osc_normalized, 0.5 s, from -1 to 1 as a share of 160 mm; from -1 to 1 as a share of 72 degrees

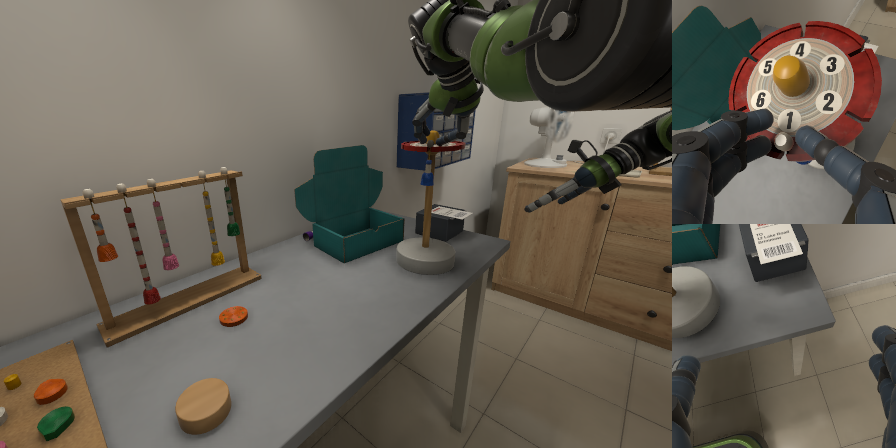R 330 -440 168, 70 -13 -70, -19 -98 0, 126, tips 0 -75 146, 12 74 147, -12 74 147. L 519 -218 330, 56 -44 -70, -81 -45 -36, 17, tips 0 18 145, 12 -17 146, -12 -17 147. Base. Camera 171 430 396, 67 -66 -35, -71 -70 -4

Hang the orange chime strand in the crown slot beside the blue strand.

[0.000, 0.000, 0.000, 0.000, 0.000, 0.000, -1.00, 0.000, 0.000, 0.000, 0.000, 0.000, 0.000, 0.000, 0.000, 0.000, 0.078, 0.138, 0.242, -0.003, 0.000, 0.032, 0.72, 0.000, -0.002, -0.003, 0.000, 0.000, 0.000, 0.000, 0.000, 0.000, 0.000, 0.000, 0.000]
